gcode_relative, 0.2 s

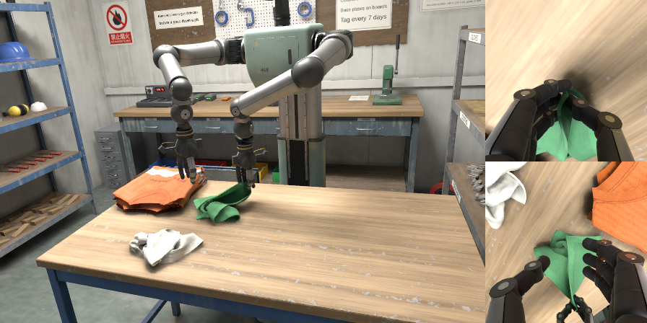R 591 -155 966, 0 0 -100, -64 -77 0, 45, tips 0 -32 145, 23 31 147, 0 31 147, -23 31 147. L 416 -21 875, 0 0 -100, 65 76 0, 1, tips 0 5 142, 23 -1 144, 0 -13 147, -23 -4 144. Base. Camera 1580 654 1449, -81 -48 -33, -48 87 -8

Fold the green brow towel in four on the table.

T1 G91 G1 X-1.1 Y0.1 Z-8.0 A-0.9 B1.8 C-6.5 S44.4
T2 G91 G1 X0.0 Y0.0 Z0.0 A0.0 B0.0 C0.0 S0.0
